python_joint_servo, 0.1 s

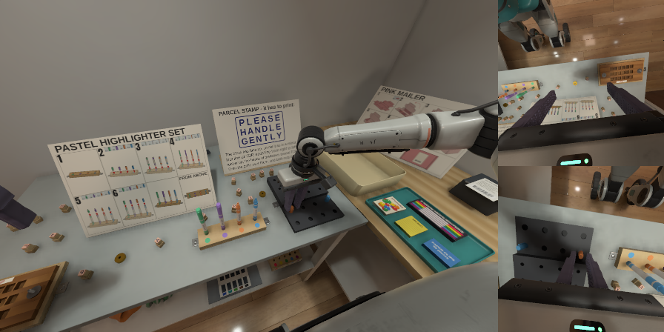R joints 100 57 -116 111 -91 72 -126, 416 -277 829, -1 0 -100, 2 100 0, 26. L joints 125 64 -96 109 -67 109 -132, 380 315 1093, 0 0 -100, 0 100 0, 128. Torso joints 336. Base. Head -19 42. Camera 149 -27 1312, 70 -24 -67, -33 -95 0
right.servo_j([1.737, 1.002, -2.020, 1.941, -1.586, 1.254, -2.205])
right.gripper.move(0.026)
left.servo_j([2.186, 1.117, -1.682, 1.898, -1.163, 1.897, -2.306])
left.gripper.move(0.128)
torso.move(0.336)
base.move(0.000, 0.000, 0.000)
head.move(-0.332, 0.734)

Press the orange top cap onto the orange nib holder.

right.servo_j([1.738, 0.991, -2.060, 1.935, -1.602, 1.211, -2.198])
left.servo_j([2.188, 1.115, -1.681, 1.896, -1.161, 1.900, -2.305])
torso.move(0.335)
head.move(-0.329, 0.733)
